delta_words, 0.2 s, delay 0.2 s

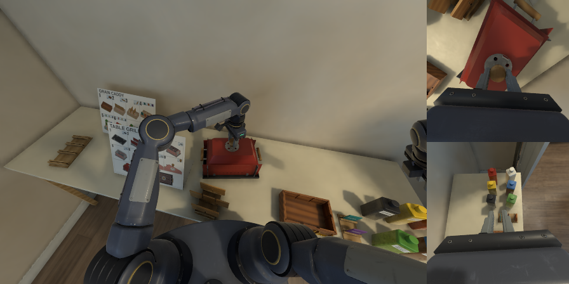R 587 393 176, 61 79 -10, -15 0 -99, 17. L 95 574 472, 0 100 0, -43 0 90, 34. Base. Camera 790, 0 77 63, 100 0 0

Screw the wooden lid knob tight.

R right 0 L down 1 cw 48 close 34 B500500500
